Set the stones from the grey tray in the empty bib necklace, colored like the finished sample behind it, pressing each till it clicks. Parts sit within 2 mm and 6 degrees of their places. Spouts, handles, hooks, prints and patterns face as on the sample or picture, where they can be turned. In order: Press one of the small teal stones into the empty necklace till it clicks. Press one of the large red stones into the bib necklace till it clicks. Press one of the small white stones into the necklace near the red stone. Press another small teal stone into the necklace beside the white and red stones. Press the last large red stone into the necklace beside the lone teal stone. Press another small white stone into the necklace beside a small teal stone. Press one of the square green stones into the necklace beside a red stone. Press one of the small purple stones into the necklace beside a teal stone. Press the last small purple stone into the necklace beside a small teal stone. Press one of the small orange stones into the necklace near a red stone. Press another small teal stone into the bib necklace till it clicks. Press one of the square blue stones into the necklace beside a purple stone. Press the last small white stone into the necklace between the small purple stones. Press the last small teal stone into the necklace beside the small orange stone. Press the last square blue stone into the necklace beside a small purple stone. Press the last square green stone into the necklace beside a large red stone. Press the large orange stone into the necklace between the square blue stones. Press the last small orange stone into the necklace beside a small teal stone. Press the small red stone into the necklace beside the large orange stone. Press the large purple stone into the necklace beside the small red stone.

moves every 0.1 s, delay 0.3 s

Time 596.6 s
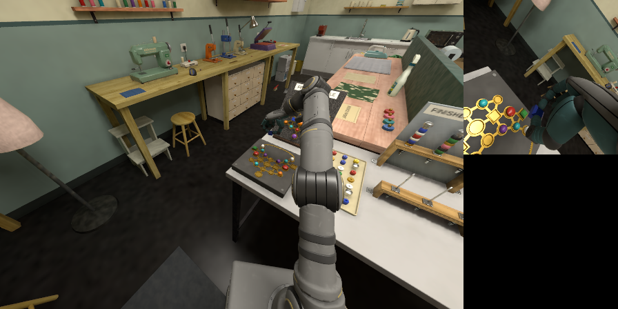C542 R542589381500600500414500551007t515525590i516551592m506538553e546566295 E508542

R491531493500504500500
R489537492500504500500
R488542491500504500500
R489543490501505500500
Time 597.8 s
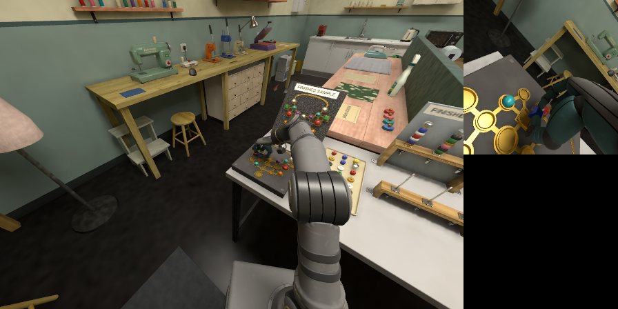C542 R535617377499600500421500561007t515525590i516551592m506538553e540558285 E508542

R500506497500502499500t502513494i501487492m500499501
R500511496500504499500t503520489i503481486
R500512497t503521488i504480486
R501509498t503522487i505479486
R501508498m500501499
R500509498t502523486
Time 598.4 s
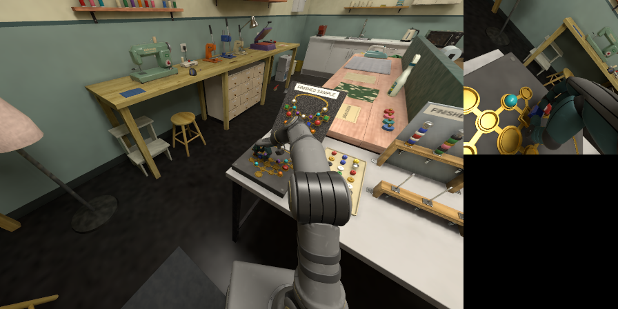C542 R535619377500600500423500564006t516525591i515551592m506537553e539558285 E508542

R500512497
R500517498
R500517498
hold
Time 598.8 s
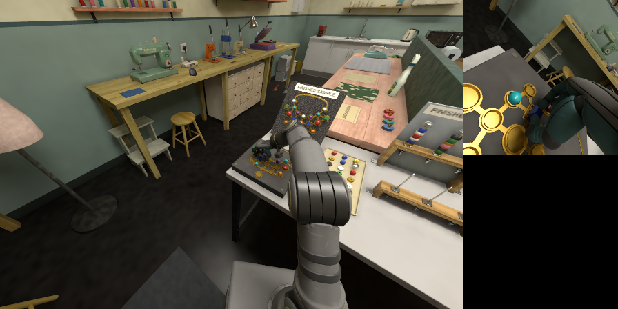C542 R535621377500600501423500564007t516525591i515551592m506538553e539558285 E508542

R500516498t502522488
hold
hold
R500506498499498500500
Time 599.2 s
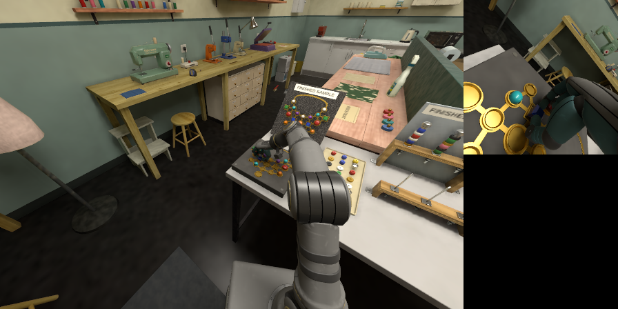C542 R535621378500600501423499564007t515525590i515552591m506538553e539558286 E508542

R500500498499496500500
R500501498500496500500
R501504498e497508512
R501509498
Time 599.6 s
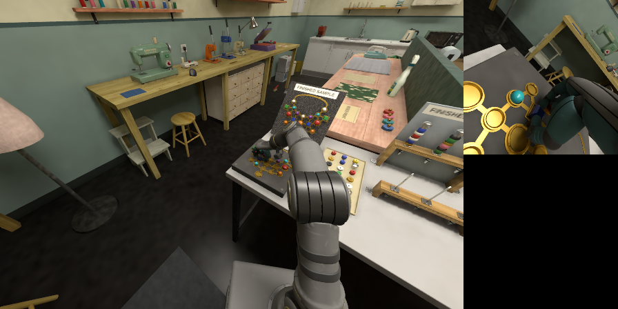C542 R535622377500600500422500563007t515525590i515552592m506538553e539558286 E508542

R501513498
R501514498
hold
hold
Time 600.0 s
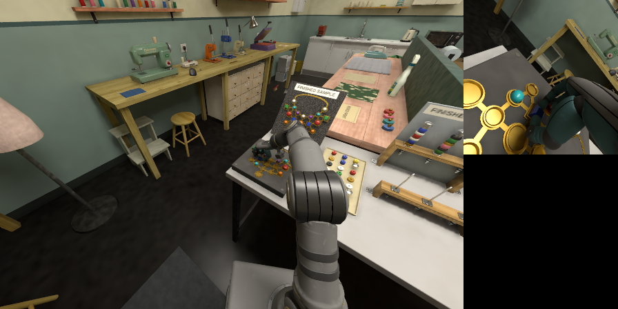C542 R535622377500600501421499561007t515525590i515551592m506538553e539559286 E508542

R500508498t501517492i503483490
R500502498t500506498i501493498
R500500498t500499500i499500500
R500498497t499498500i499501500
R501495497t500498500i500503500
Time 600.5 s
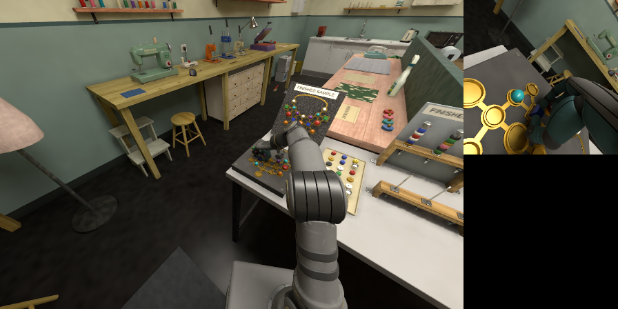C542 R535622378500600501421499561007t516525590i516551592m506538553e539559287 E508542

R501492496500501500500t500497500i500503500
R501486491500505500500t499497500i499504500
R501481485500509500500t499499500i499504500m500499504
R501477474500512500500m500500505
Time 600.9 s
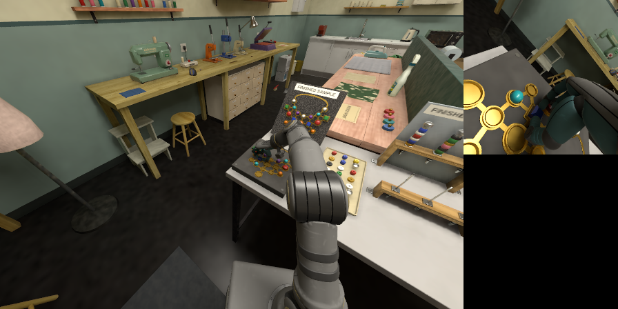C542 R535620377500600500421500561011t515523590i515554592m506538553e539558285 E508542

R501476465500513500500m500500505
R502477458500513500500m499500505
R502479455500513500500
R503482455500513500500t500499500m500499504
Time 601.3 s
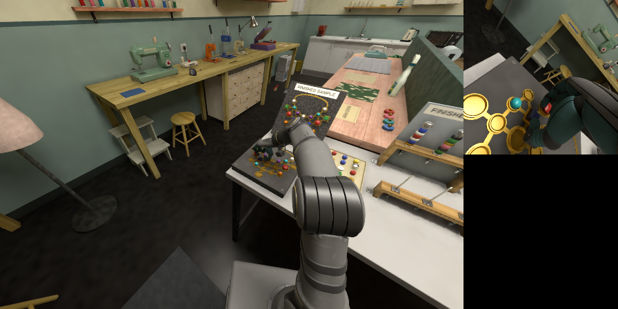C543 R535613371500600500428500570014t515521590i514558592m506538557e541552273 E508542

R502483458500513500500
R502485465499511500500
R501488474499509500500
R501493484
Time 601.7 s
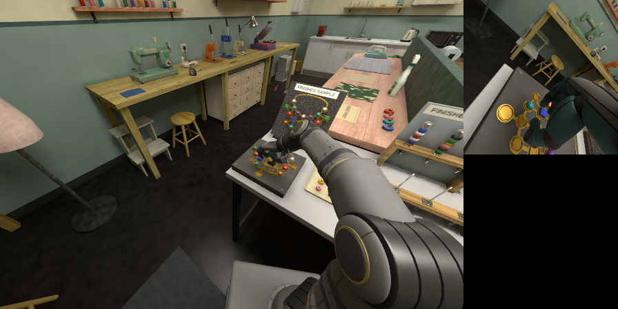C542 R536605353500600501443499582014t514521590i514558592m505537562e550548252 E508542

hold
R500500497499501500500
hold
R500501498500500500500
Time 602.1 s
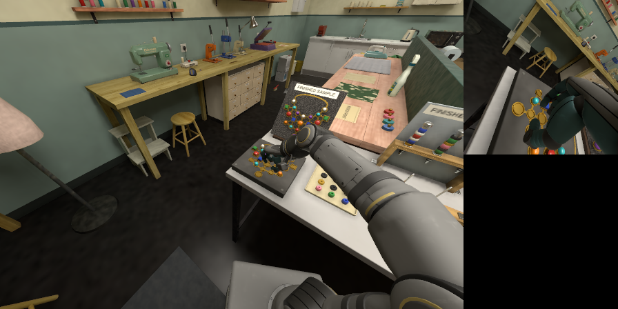C542 R537601347500600501450499587014t514521590i514558592m505537562e554548244 E508542

B500498499
B499493494
B498486488
B497478482
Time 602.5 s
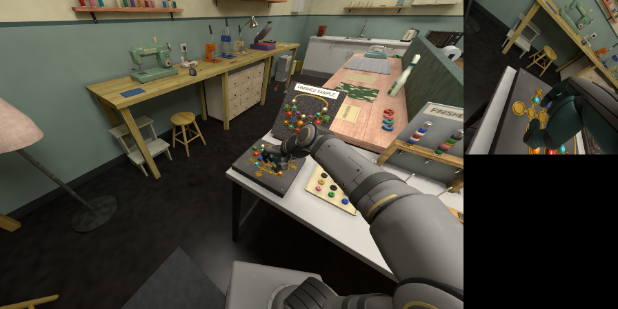C542 R537601347500600500450500587014t514521590i514558592m505537562e555548244 E508542

B495471476
B494464469
R500500497 B493457464
B492451459
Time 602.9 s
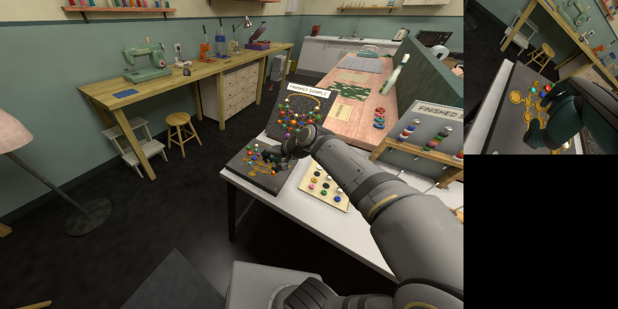C543 R537601346500600500450500587014t514521590i514558592m505537562e555548244 E508542

B491446454
B489442450
B488438447
B488434444
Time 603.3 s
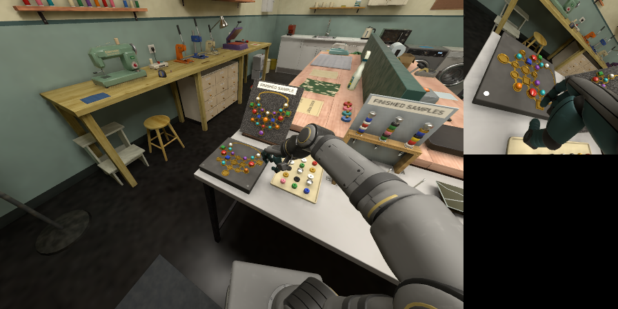C542 R537601346500600500450500587014t514521590i514558592m505537562e558548243 E508542

B488431442
B487430441
B486429440
B486429440
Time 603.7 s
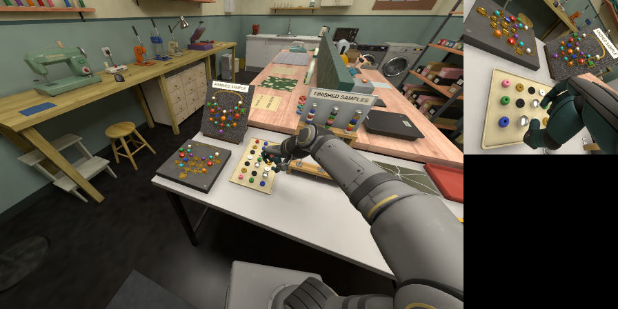C542 R537601346500600500450500587014t514521590i514558592m505537562e559548242 E508542

B487430440
B488432441
B488434444
B488437447
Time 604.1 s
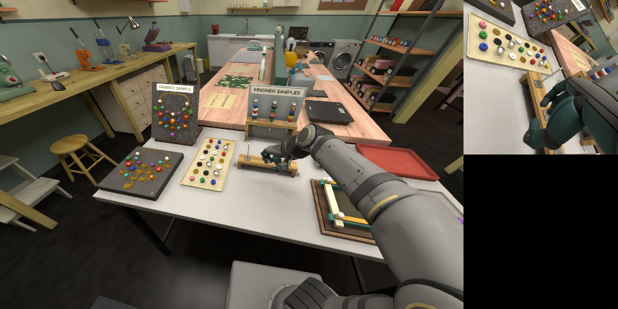C542 R536601346500600500450500587014t514521590i514558592m505537562e558548242 E508542

B489440450
B490445453
B491450458
B493456463
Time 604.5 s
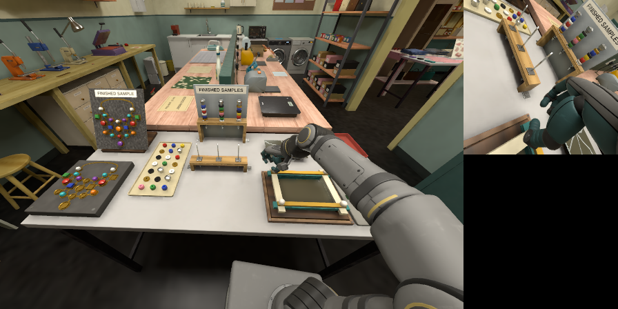C542 R536601346500600500450500587014t514521590i514558592m505537562e557548243 E508542

B494463468
B495470474
B496476480
B498483486
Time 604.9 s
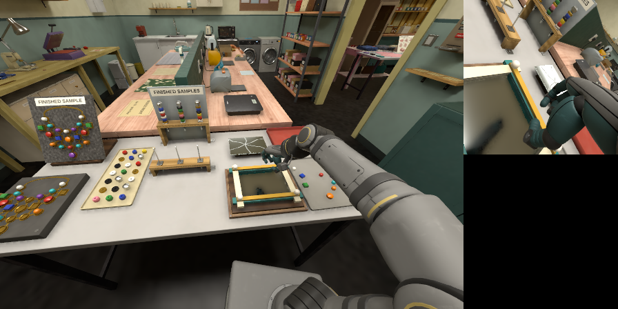C542 R536601347500600500450500587014t514521590i514558592m505537562e554548244 E508542

B499491492
hold
hold
hold
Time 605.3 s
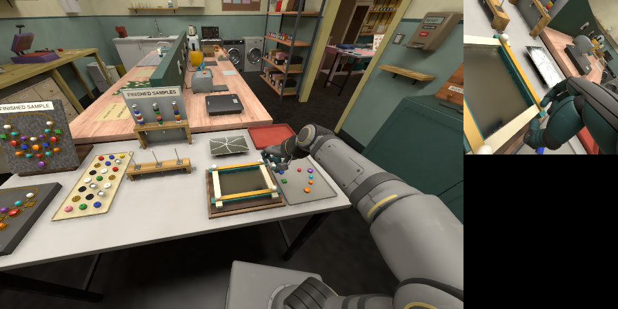C542 R536601347500600500450500587014t514521590i514558592m505537562e554548244 E508542

hold
hold
R502491502500503500500
R505485509500506500500
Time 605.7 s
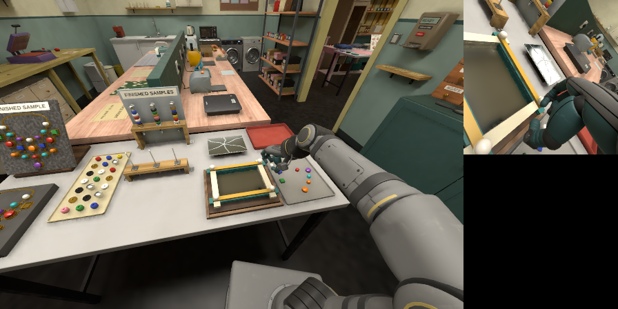C542 R537601347500600500450500587014t514521590i514558592m505537562e554548244 E508542

R511491522500510500500
R516507534500511500500
R519523541500512500500
R519534541500512500500
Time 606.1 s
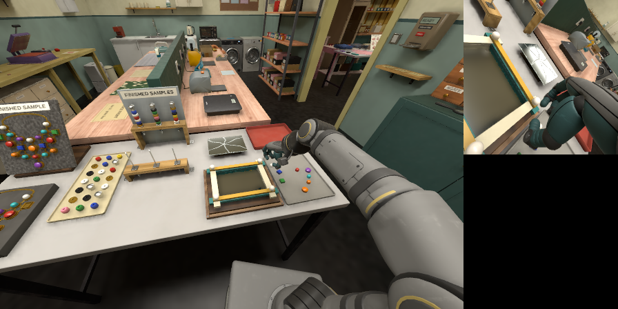C542 R538598351500600500456500590014t514521590i514558592m505537562e552548247 E508542

R517541535501512500500
R515545529501512500500
R511541520501513500500
R507535513501513500500
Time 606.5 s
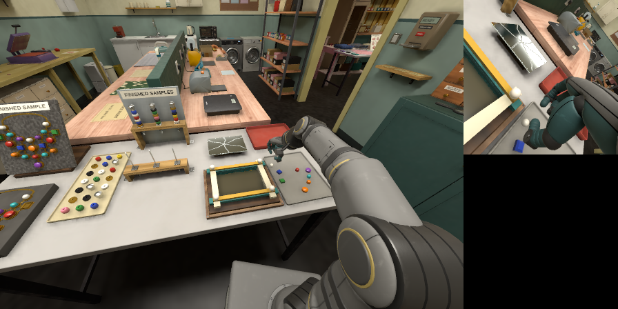C542 R545608366500600499471501596014t514521590i514558592m505537562e545549263 E508542

R504524506501511500500
R502515502501508500500
R501507500
hold
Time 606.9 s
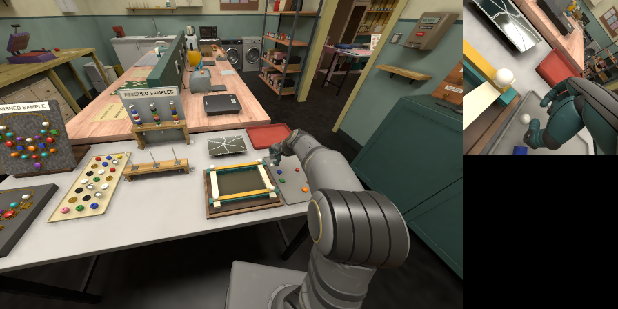C542 R549623373500600500487500599014t514521590i514558592m505537562e541551271 E508542

hold
hold
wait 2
R499499497500501500500
hold
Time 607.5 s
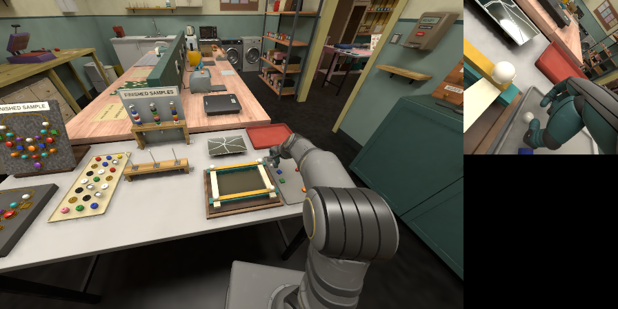C542 R549624373500600500489500599014t514521590i514558592m505537562e541551271 E508542

hold
hold
R500505498
R500510498500500499500
R500513498
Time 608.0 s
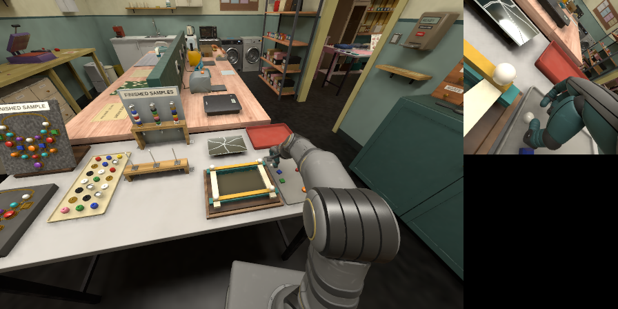C542 R548624373500600500490500600014t514521590i514558592m505537562e540551271 E508542

R500511498t500502501i500497500
R500507498t500505501i501494500
R500504498
Ri501494500
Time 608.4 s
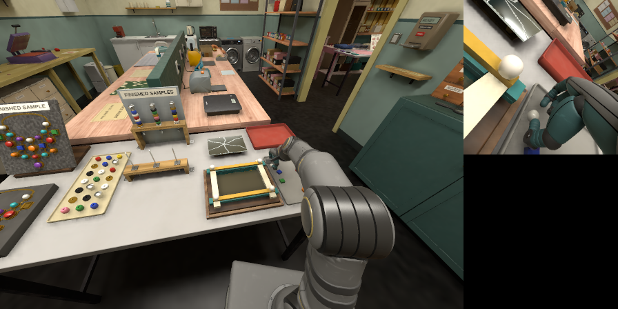C542 R548627373500600500490500600013t514521590i514557592m505537562e540552272 E508542

Ri500494500
Rt500502499i500497499
Rt500500498
Rt501503497i501496497m500500498
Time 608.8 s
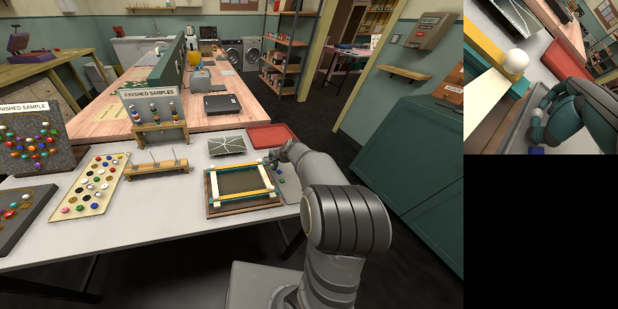C542 R548629373501600500490500600006t514525591i515550592m505537562e540552273 E508542

R500499498t501507497i502493496m500500497
R500496498
R500492498i501493497m500500497
R500483498500499500500t501504498i500495498
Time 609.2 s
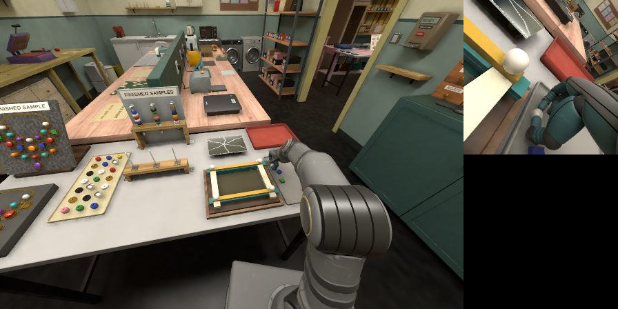C542 R548628373501600500490500600005t515525590i516549591m506537561e540552273 E508542

R500474497i500496499m500500497
R499464495500498500500t500503499
R499456491m500500497
R498453485
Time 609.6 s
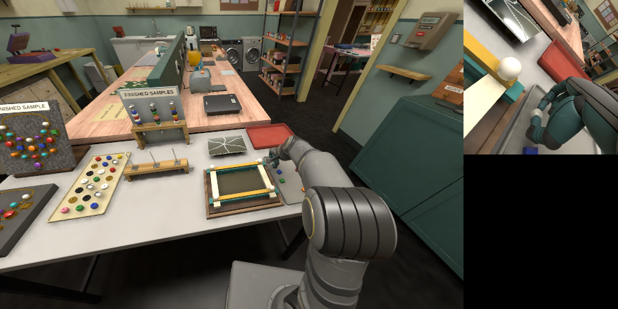C542 R548623373500600500489500599005t515525590i516549592m506537558e541551271 E508542

R497455477500499500500
R496465465
R495475456500498500500m500501499
R495488452t501505498i501496498
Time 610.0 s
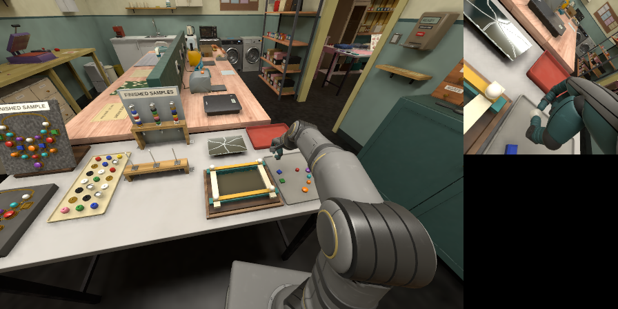C542 R548606369500600500488500599005t514525591i516549592m506537555e544549262 E508542

R494497454499498500500i501495497m500501499
R495504461t501506497i501494497
R496506469t501507496i501493496m500500499e512503484
R498505481t501506497i501494497e506502495
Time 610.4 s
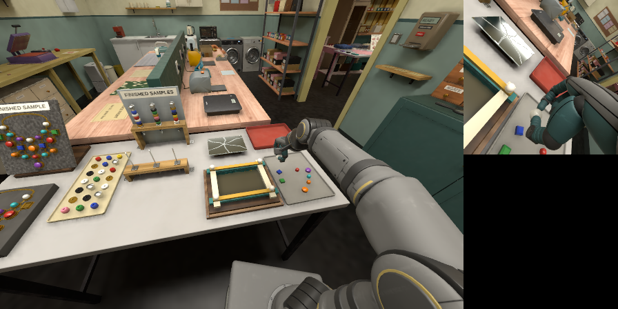C542 R546599353501600501486499599005t515525591i516549592m506538554e554548246 E508542

Rt501503498i500496498
R499502497
R499501498m500500501
hold
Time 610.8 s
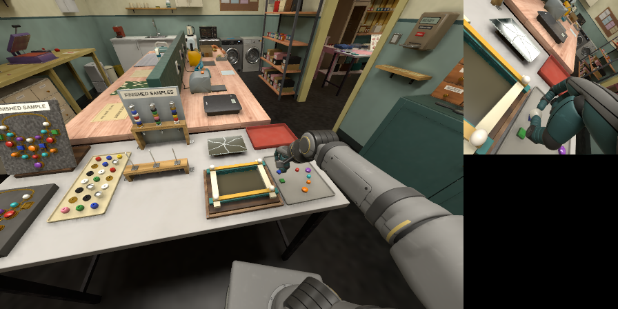C542 R545601345501600500485500599005t515525591i516549592m506538553e558550238 E508542

hold
hold
hold
R499501498
